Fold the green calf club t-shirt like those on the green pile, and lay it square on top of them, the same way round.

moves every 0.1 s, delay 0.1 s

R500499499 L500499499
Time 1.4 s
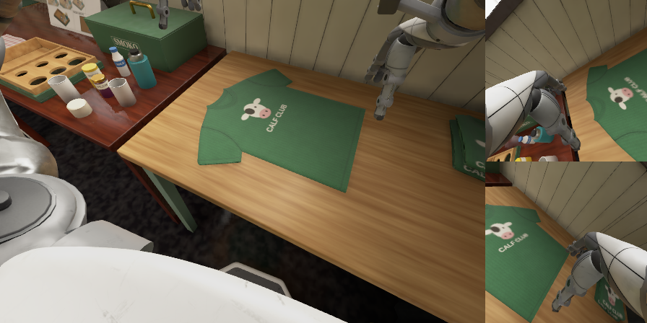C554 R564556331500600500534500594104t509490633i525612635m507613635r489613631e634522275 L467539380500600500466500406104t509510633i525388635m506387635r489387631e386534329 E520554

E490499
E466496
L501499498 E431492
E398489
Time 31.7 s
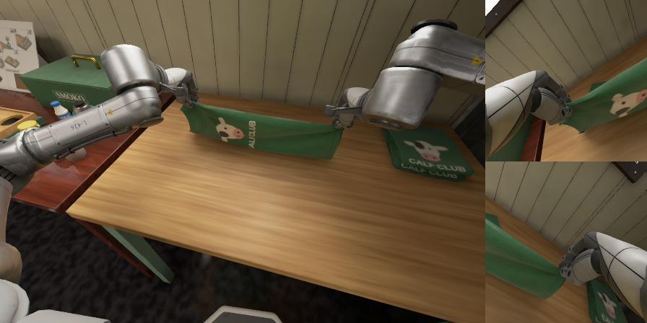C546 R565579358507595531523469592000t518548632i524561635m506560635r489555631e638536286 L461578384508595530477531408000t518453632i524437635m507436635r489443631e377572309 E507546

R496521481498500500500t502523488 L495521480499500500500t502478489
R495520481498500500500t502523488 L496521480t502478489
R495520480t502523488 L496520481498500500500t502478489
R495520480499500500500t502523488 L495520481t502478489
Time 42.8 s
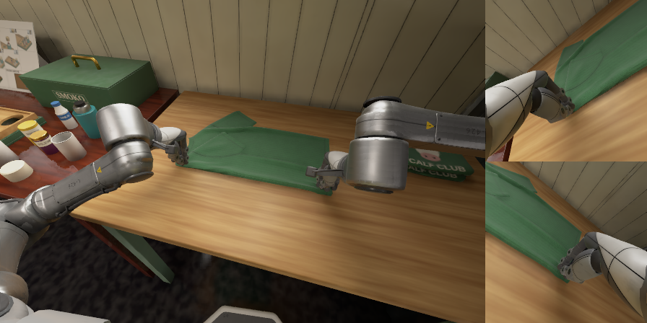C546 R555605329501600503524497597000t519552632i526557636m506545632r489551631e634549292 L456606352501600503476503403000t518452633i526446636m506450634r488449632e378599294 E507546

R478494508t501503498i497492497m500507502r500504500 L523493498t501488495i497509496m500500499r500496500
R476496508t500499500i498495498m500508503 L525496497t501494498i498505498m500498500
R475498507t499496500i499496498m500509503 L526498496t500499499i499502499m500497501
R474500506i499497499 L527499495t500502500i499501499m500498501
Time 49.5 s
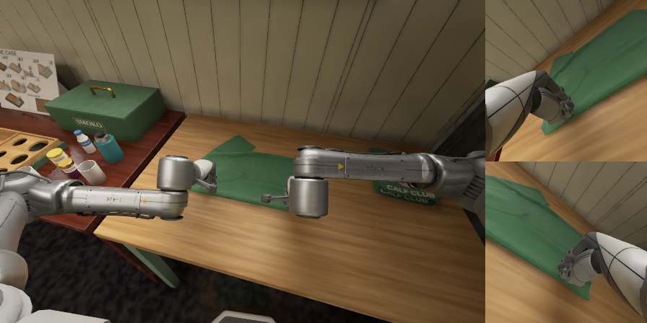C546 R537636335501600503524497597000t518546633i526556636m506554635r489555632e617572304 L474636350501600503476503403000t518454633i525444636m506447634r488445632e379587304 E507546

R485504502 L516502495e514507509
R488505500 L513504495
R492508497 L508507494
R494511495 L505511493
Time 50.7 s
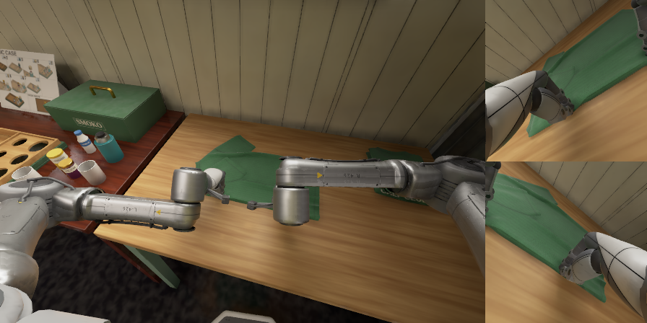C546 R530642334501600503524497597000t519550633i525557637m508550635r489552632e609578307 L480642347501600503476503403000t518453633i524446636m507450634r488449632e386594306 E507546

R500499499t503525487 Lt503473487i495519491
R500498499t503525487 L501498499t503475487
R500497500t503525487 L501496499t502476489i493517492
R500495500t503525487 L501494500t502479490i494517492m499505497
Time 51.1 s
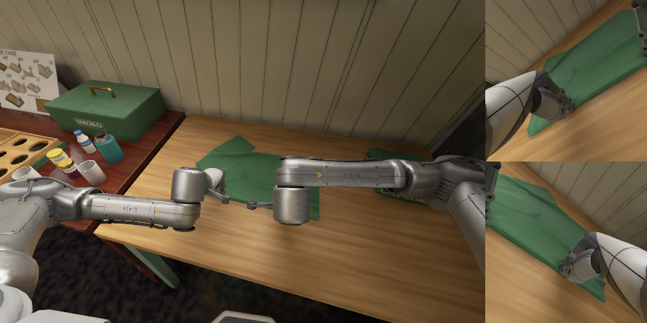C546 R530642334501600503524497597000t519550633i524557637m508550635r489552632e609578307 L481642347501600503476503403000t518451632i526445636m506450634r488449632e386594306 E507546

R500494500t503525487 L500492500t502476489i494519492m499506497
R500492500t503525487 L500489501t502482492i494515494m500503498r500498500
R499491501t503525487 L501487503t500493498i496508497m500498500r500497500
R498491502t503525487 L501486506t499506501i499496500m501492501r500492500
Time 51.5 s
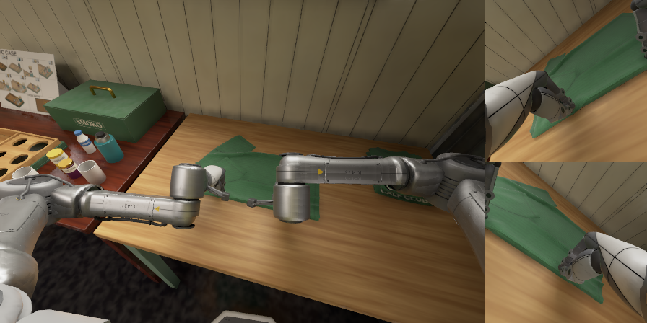C546 R530640335501600503524497597000t519550633i524557637m508550635r489552632e609577308 L481639347501600503476503403000t519450633i527445636m506452633r488448632e386593307 E507546

R497492502t503525487 L502485508t499505502i498498500m501494503r500497500e503487510
R496492502t501505498i499492497m498502499r500504500 L502484514t499507501i498498499m501492502r500495500
R494493503t500501499i500494498m498503500 L504483522t499506502i499501499m500494502r500499500
R491494504t500498499i500496498m498504500 L506484532t498509501i499497499m500492501r500495500
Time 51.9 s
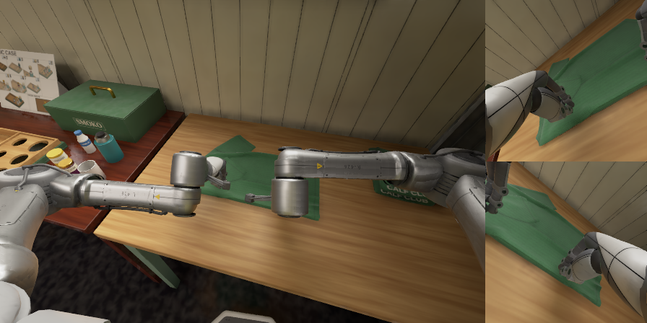C546 R528637336501600503524497597000t519550633i525558637m507551634r489553631e608575309 L481633352501600503476503403000t518452633i526441636m506447634r488442631e386588311 E507546

R489495505t500498500i500496499m499503501e488495508 L508484541t499504501i499500500m500497501r500499500
R487496505t500498500i499497499e484487512 L508485548t499505500i499496500m500495500r500496500
R486497505e482484513 L509487551t500502500i500499500m500498500r500499500
R485497504e482489511 L510491550t499504500i500496500m500495500r500495500
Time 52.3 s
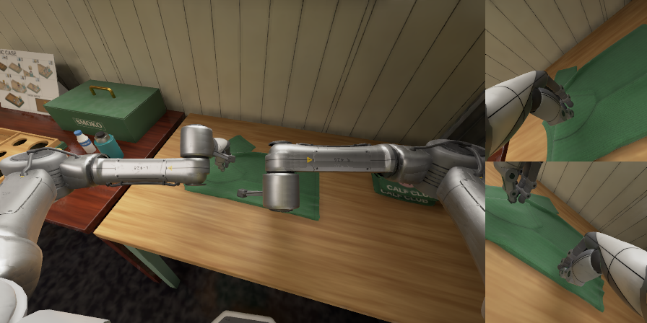C546 R523635338501600503524497597000t518546633i525556636m505554635r489555632e603572313 L484627369500600503476503403004t517460634i525439636m506439635r488439631e391582317 E507546

R484498503m500499500e483495509 L510494549t500501500i500499500m500499500r500499500
R484499503e483501507 L510498548t499504500i500496500m500496500r500496500
R482500503m501499500e481498508 L510500550t500501500i500499500m500499500r500499500
R481501503e480497508 L510502551t499504500i500496500m500496500r500496500
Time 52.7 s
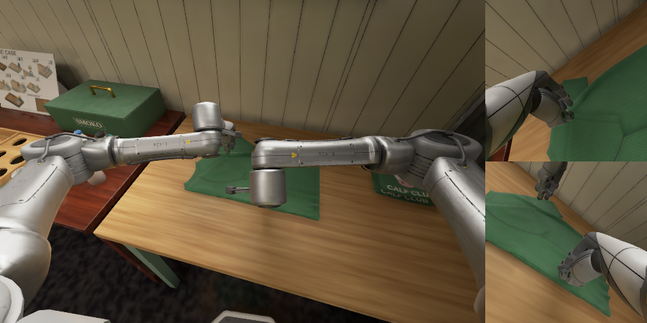C546 R517635340501600503524497597000t518544633i525554636m505554635r489555632e596569317 L488625390500600502476502403011t516463634i525436635m506436635r488435631e400578324 E507546

R481502503t500502499i501501500 L511502550t500501500i500499500m500499500r500499500
R483502502 L510503545t499504500i500496500m500496500r500496500
R487502501e484498505 L509503540t500501500i500499500m500499500r500499500
R491503500e488497504 L508504532t499504500i500496500m500496500r500496500
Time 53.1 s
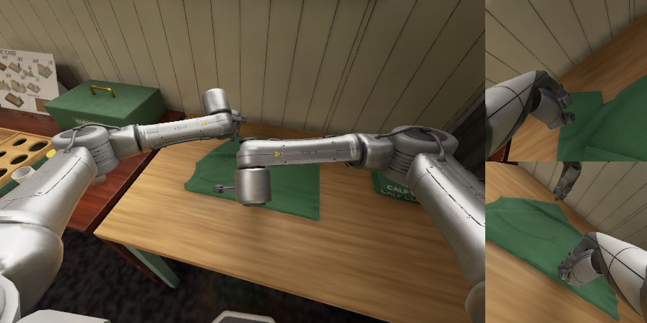C546 R509636341501600503524497597000t518544633i525554635m506554635r489555632e588569319 L492627410501600502476502403017t516466634i525433636m506433635r488432631e412577330 E507546

R493504499 L507505525t500501500i500499500m500499500r500499500
R495505498 L506506520t499504500i500496500m500496500r500496500
R497507498t500502499i500502500 L505508518t499506500i500494500m500494500r500494500
R497507497 L504508514t499509500i500491500m500491500r500491500
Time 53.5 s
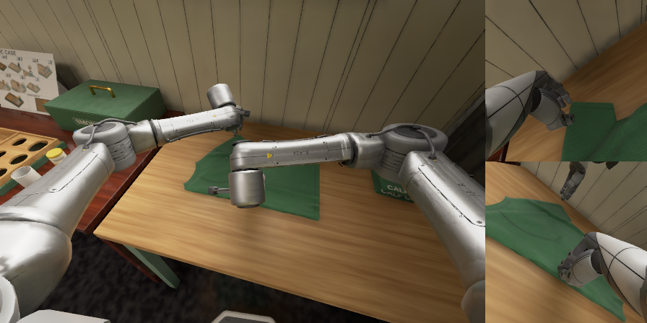C546 R506638341501600503524497597000t518544633i525554635m506554635r489555632e584569321 L495629421501600502476502403024t515469634i525430636m506429635r488429632e422576333 E507546

R498507497 L504508510t500501500i500500499m500500501r501500500
R498506497 L502507506t500501500i500499500m500499500r501500500
R499505497t502510496i499496498m500494498r500496500 L502506503t500503500i500497500m500498500r500498500
R500504497t504522491i497489495m499491496 L500504501e506500501
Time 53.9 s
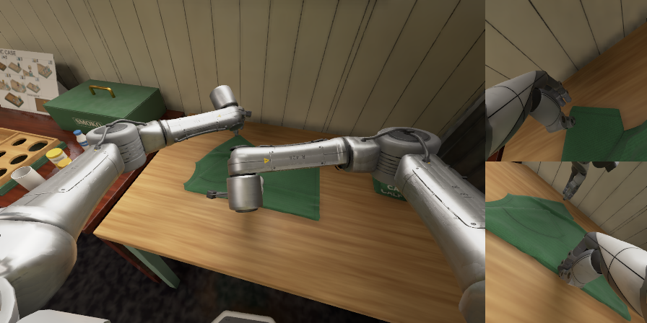C546 R505641340501600503524497597000t518544632i525553635m506553635r489555632e583571320 L496633426501600503476503403034t514474634i525424635m506424635r489424632e428578334 E507546

R500503497t506529487i496485492m499489495 L500503500i500497500m500497500
R500502498 Lt500501500
hold
Rt506528487i497484492
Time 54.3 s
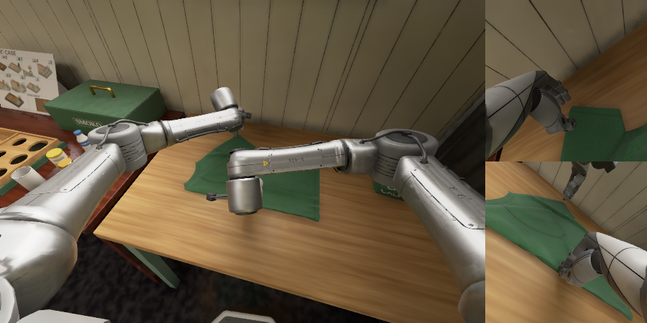C546 R505642340501600503524497597000t518546633i524553635m506548634r489552632e582572320 L496634426501600503476503403040t514477634i525421635m506421635r489421632e428577334 E507546

hold
hold
R501499499t503526488i496480491m500495497
R501496500t502519492i497483493m500497498
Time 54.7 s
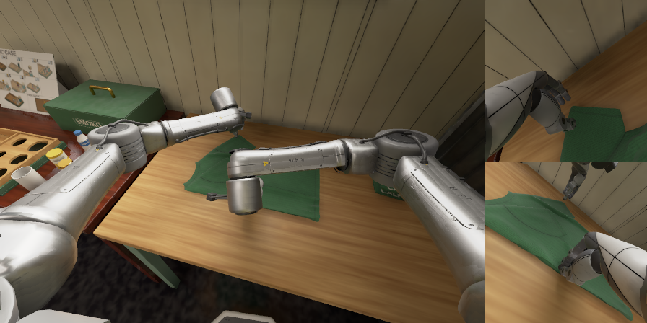C546 R505642340501600503524497597000t519550632i524557636m506547633r489552632e582572320 L496634426501600503476503403040t514477634i525421635m506421635r489421632e428577334 E507546

R502491500t502521490i496481492
R504486501t501514494i496487494m500500499r500502500
R506482501501501500500t500504499i500493497m500505501r500504500
R508482503t498492502i501501499m500511503r500508500
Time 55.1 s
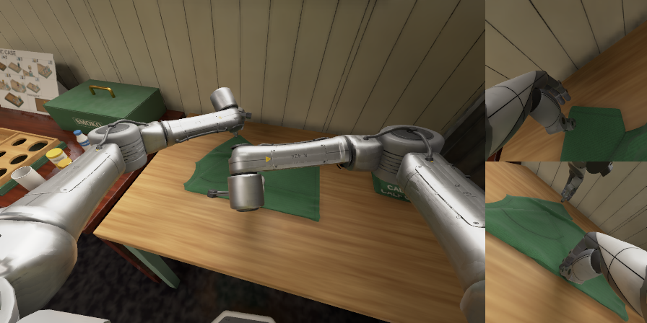C546 R506639341501600503524497597000t519550632i524558637m507548633r489552631e584570320 L496634426501600503476503403040t514477634i525421635m506421635r489421632e428577334 E507546

R511484505t499494502i500498499m501508502r500504500
R517486509t498490502i500501499m500509502r500505500
R521487511t499493502i500498499m500506502r500501500
R526488515t499493501i500503499m500507501r500505500
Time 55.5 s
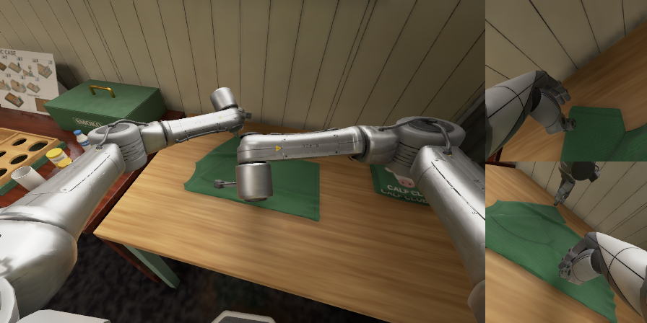C546 R513632344501600504525496597000t517543634i525559636m506558635r489559631e591563320 L496634426501600503476503403040t514477634i525421635m506421635r489421632e428577334 E507546

R529489517t500498500i500501500m500502500r500501500e529491490
R532491519t499496500i500504500m500505500r500504500
R533492521t500499500i500501500m500501500r500501500
R534493522500500500500t499496500i500504500m500504500r500504500
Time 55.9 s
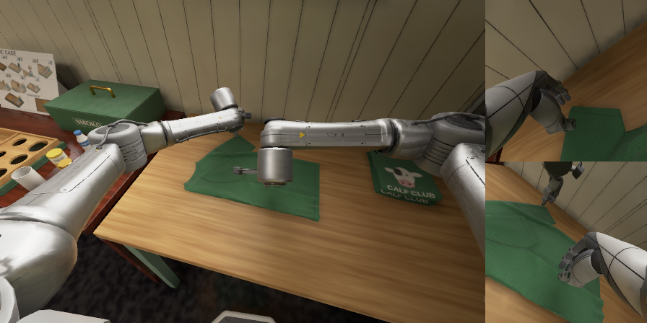C546 R525628352501600504525496597007t517539635i525562635m506563635r489563631e603559315 L496634426501600503476503403040t514477634i525421635m506421635r489421632e428577334 E507546

R534494522t500499500i500501500m500501500r500501500
R533496520t499496500i500504500m500504500r500504500
R533497520t500499500i500501500m500501500r500501500
R532498519t499496500i500504500m500504500r500504500
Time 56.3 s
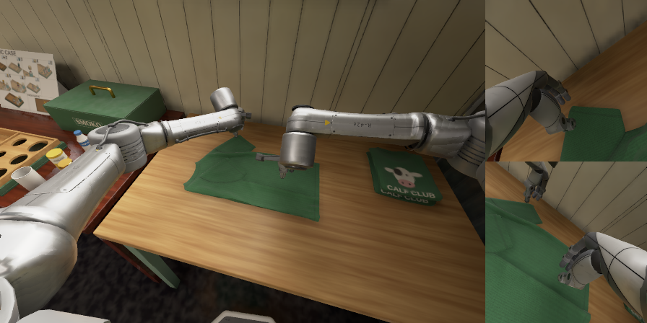C546 R537627360501600503525496597012t516536635i525565635m507565635r489566631e611556311 L496634426501600503476503403040t514477634i525421635m506421635r489421632e428577334 E507546

R532499519t500499500i500501500m500501500r500501500
R532501518t499496500i500504500m500504500r500504500
R532502518t500499500i500501500m500501500r500501500
R533502518t499496500i500504500m500504500r500504500
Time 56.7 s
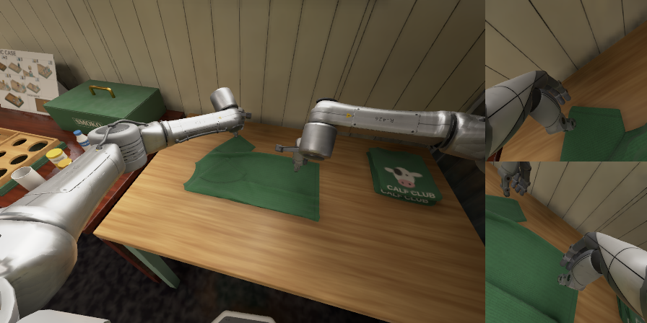C546 R550627369501600503525497597019t516533635i525568635m507568635r488569631e619553306 L496634426501600503476503403040t514477634i525421635m506421635r489421632e428577334 E507546

R532502518t500499500i500501500m500501500r500501500
R530504517t499496500i500504500m500504500r500504500
R528505517t499494499i500506500m500506500r500506500
R524505515t499492499i500508500m500508500r500508500
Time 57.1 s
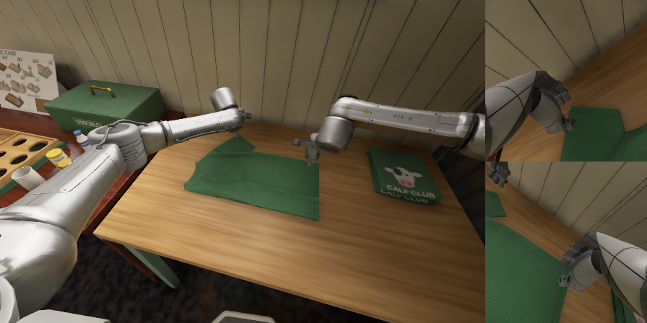C546 R563629376501600503525497597025t515530635i525571635m507572635r488572631e624553301 L496634426501600503476503403040t514477634i525421635m506421635r489421632e428577334 E507546

R519506513t499494500
R513508510
R509511508
R507510505
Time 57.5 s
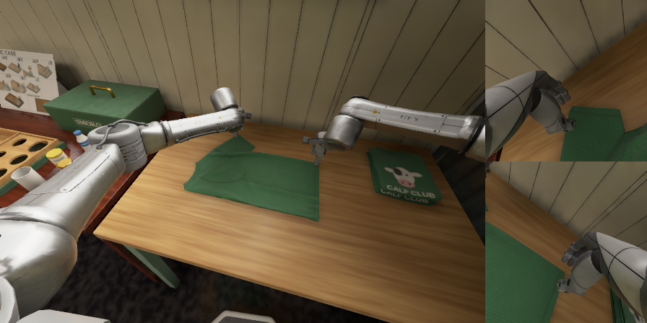C546 R571633382501600503525497597039t514523634i525578635m507579635r488579631e626555299 L496634426501600503476503403040t514477634i525421635m506421635r489421632e428577334 E507546

R504508503
R502504501
hold
hold
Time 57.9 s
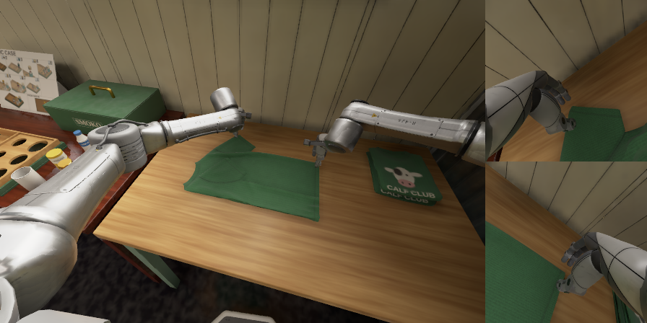C546 R572636383501600504525496597039t514523634i525578635m507579635r488579631e626556299 L496634426501600503476503403040t514477634i525421635m506421635r489421632e428577334 E507546

hold
hold
hold
R499498499
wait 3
R499502499 L499504498
R499506499 L497509498
R499509498 L496511497
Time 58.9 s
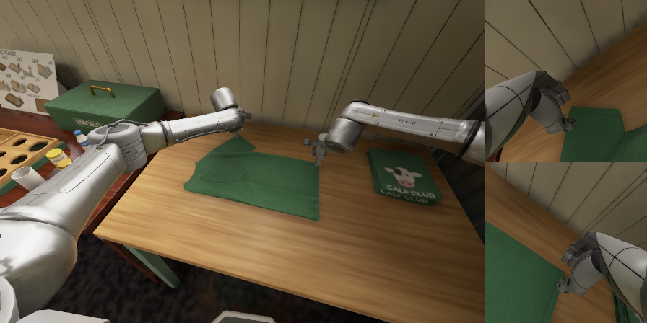C546 R572636383501600504525496597039t514523634i525578635m507579635r488579631e626556299 L496635426501600503476503403040t514477634i525421635m506421635r489421632e428578334 E507546

R498509498 L497510498
R498509497 L497510498
R499508497500499500500 L497510497
R500505498 L498506497
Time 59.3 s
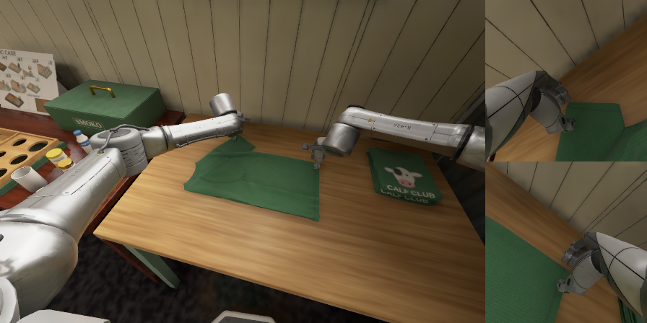C546 R572640383501600504525496597039t514523634i525578635m507579635r488579631e625559300 L495639425501600503476503403040t514477634i525421635m506421635r489421632e428580333 E507546

L499502498
hold
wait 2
R499500499 L500500499
R499501499 L500501499
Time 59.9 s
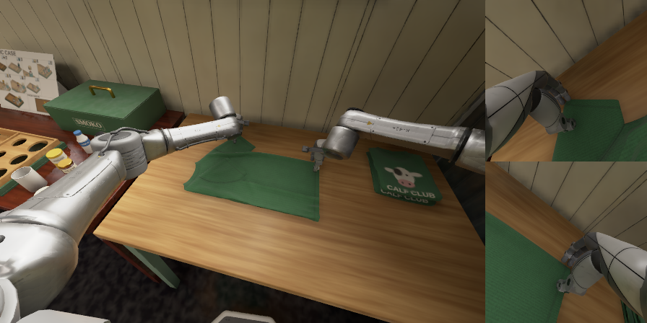C546 R572641383501600504524496597039t514523634i525578635m507579635r488579631e625559299 L494642425501600503476503403040t514477634i525421635m506421635r489421632e428582332 E507546

L499502499
R500500500 L499502499
R500500499 L499503499
R499501499 L500503499
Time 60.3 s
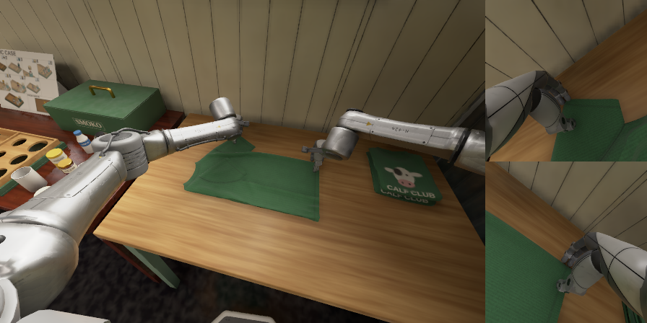C546 R572642383501600504524496597039t514523634i525578635m507579635r488579631e625560300 L494643425501600503476503403040t514477634i525421635m506421635r489421632e428582332 E507546

L500503499
R499501500
hold
R500501499
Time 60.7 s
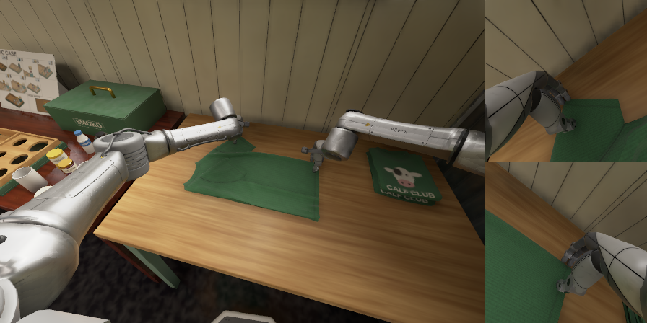C546 R572642383501600504524496597039t514523634i525578635m507579635r488579631e625560300 L494643426500600503476503403040t514478634i525421635m506421635r489421632e429582333 E507546

L499502498t500499500
hold
hold
hold
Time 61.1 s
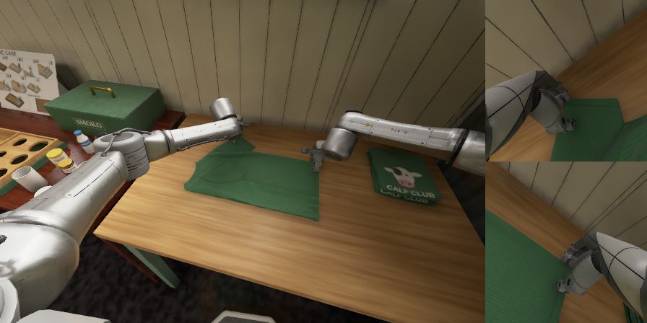C546 R572643383501600504524496597039t514523634i525578635m507579635r488579631e625560300 L494643425500600503476503403040t514477634i525421635m506421635r489421632e429582333 E507546

R500501500t501503500i500497500m500497500r500497500 Lt501497500i500503500m500503500r500503500
Rt501509498i500496499m500498499r500494500 Lt500493499m500502500r500505500
Rt502518496i499492498m500496499 Lt501482496i499509498m500505499r500505500
Rt502522495i499490498m500495499r500496500 Lt503472492i499515496m500508498r500504500
R499501499t502523492i499488497m500493498 L499502499t502473491i499515496m500509497r500503500
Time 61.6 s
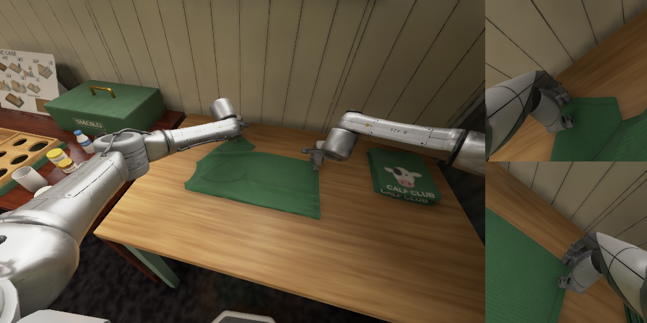C546 R572643383501600503524496597017t517539631i524570634m507574634r488573631e625561300 L494643425501600503476503403016t517461631i524431633m506427634r489427632e429583332 E507546

Rt501519493i499488497m500493498r500497500 L499501499t501482494i499511497m500507498r500504500
R499500498t499509497i499493498m500494499r500496500 Lt499494499i499505500m500504500r500505500
Rt498501501i500496500m500498501r500496500 L499501499t498500501i500503500r500505500
R500501500t498497502i500498500r500496500 Lt498503502i500502500m500500501r500505500
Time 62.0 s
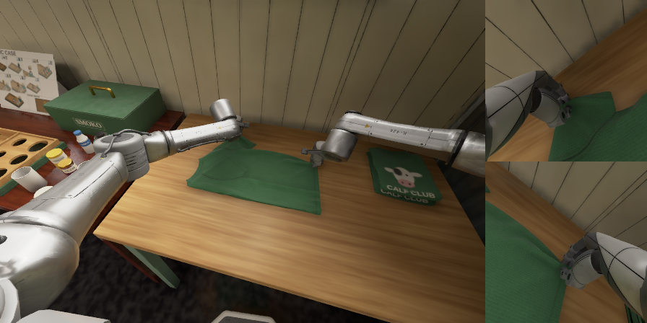C546 R572644383501600504524496597001t519549629i524565633m507568633r489570631e625561300 L494644425501600503476504403001t519452629i524436633m506434633r489431632e429583332 E507546

R499501500t498495503i500499501r500496500 L499502499t498505502i500501500m500500501r500504500
R499502499t498494503i500501501m500500501 Lt498507503i500499501
Rt498494502r500497500 L499503498t498507502i500498501m500499501r500502500
Rt498494502i501502501 Lt498507502i501498501m500499501
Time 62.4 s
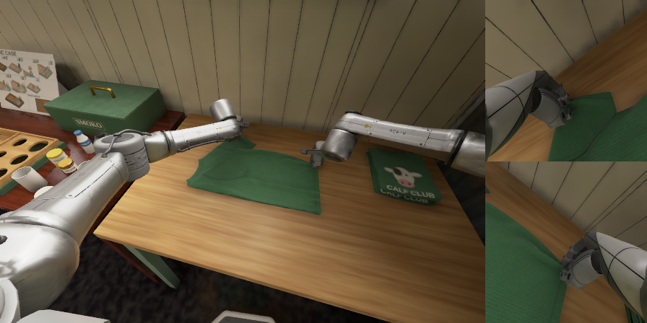C546 R572644383501600504524496597005t518544631i524564634m507567634r489565631e625561300 L494644426501600504476504403006t518457631i524436634m506434634r489436632e429583332 E507546

Rt498494502i501502501 L499503499i501498501
Li501498501m500499501
Rt498493502i500503501m500501501r500502500 Lt498507502i500497501r500497500
Ri500501501m500498501 Lt499506503i500499501m500501501
R499502499t499497501i500501500m500500501r500499500 Lt499502501m500499500r500501500
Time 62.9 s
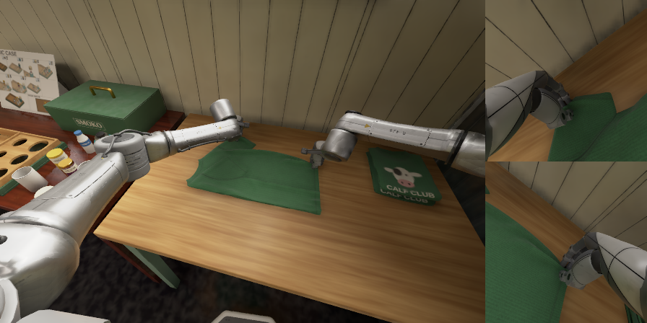C546 R572643384501600504524496597008t517542632i524565634m507567635r489565631e625561300 L495644426501600504476504403009t517459632i525435634m506434634r489435632e429583333 E507546

Rt500506499i500496499m500498499 Lt500492498i499506498m500502499
Rt501513495i499492497m500496498r500497500 L499503498t501483494i499511496m500506498r500504500
Rt502521492i499488496m500494498 Lt502479491i498513495m500507498
R500501499t502520491i498488496m499494498 Lt501481491i498511496m500506498
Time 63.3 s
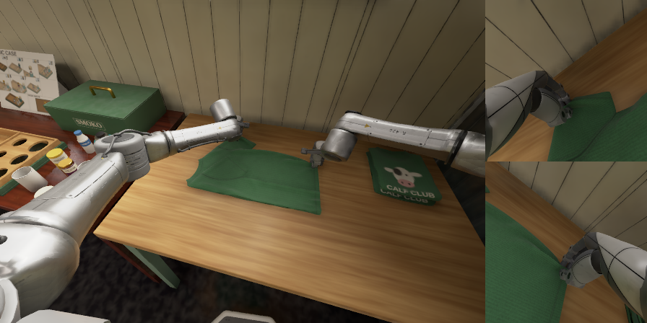C546 R572644383501600504524496597001t518546631i524562634m507564634r489562631e625561300 L495644426501600504476504403000t518453631i524438633m506438633r489438632e429583332 E507546

Rt502520491 Lt501481491i498512496m500505499r500501500
Rt502520490i498487495m500495498r500499500 Lt501481491i499513496
R500502499t502521490i499486495m500495498r500498500 L498502499t501480491i499514495r500502500
Rt502521490 Lt502479490i498514495m500505498
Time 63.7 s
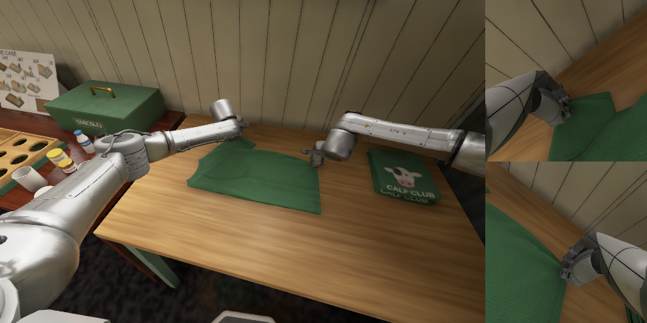C546 R572643383501600504524496597000t518547631i524562634m506562633r489561631e625561300 L494644426501600504476504403000t518453631i525439634m507440633r489439632e429583332 E507546

Rt502521490m500495498 L499503499t502479490r500502500
R499503499t502521490i497485494m500495498r500499500 Lt502479490i497515495
R499503499t502521490 Lt502479490m499505498
Rt502521490r500499500 Lt502478490i498515494r500501500
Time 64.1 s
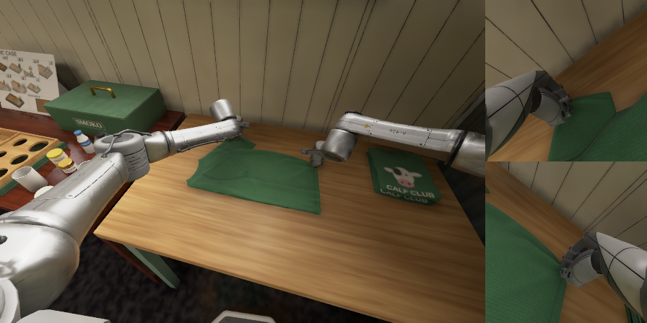C546 R572644384501600504524496597000t518547631i524562634m506562633r489560631e625561300 L494644426501600504476504403000t518453631i524439634m507440633r489441632e429583333 E507546

Rt502521490m500495498 Lt502478490i498515494m499506498
Rt502521490 Lt502477490r500501500
Rt502521490 Lt502477490i498516494
Rt502521490 Lt502477489r500501500
Rt502522490i498484494 L499503499t502477488m500506497r500501500
R500502499t502522490 L499501499t502477488i497517493
R500501499t502522490m500494498 L499498499500500500500t502477488r500501500
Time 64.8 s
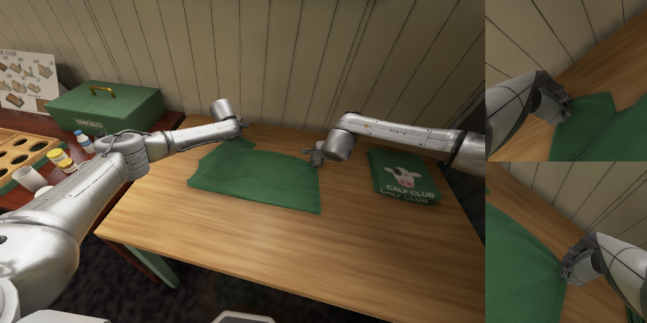C546 R572643384501600504524496597000t518548632i524562635m506561633r489559631e625561301 L494643426501600504476504403000t518453632i525439635m506441634r489443632e429583333 E507546

R500500499500501499500t502522489r500499500 L499494498501500500500t502477488
R500498498t502522489 L499489497502500499500t502477489i498517493
R499497497501500499500t502522489i498483493 L499485496502500499500t502477489
R499495497t502522489r500499500 L498483494502500499500t502477489
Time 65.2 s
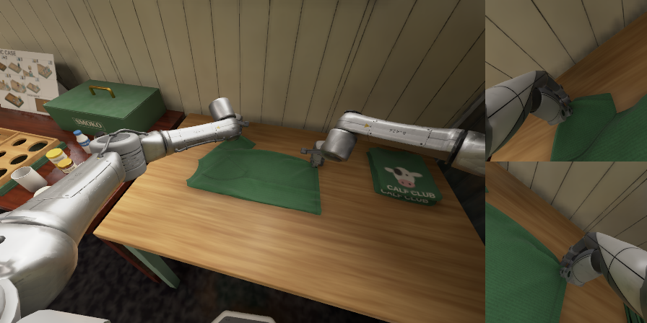C546 R572643383501600504525496597000t518548632i524563635m507561634r489558631e625561300 L494641425502600506476506403000t518453632i524438635m506442634r489444632e427583332 E507546

R499493497501500499500t502523489 L498480493503500500500t502477489
R499492497t502522489m499493497 L497479491503500499500t502477489
R499492496502500500500t502522489 L497479490503500499500t502477489
R499492496502500500500t502522489 L496480488503500499500t502477489i498518493
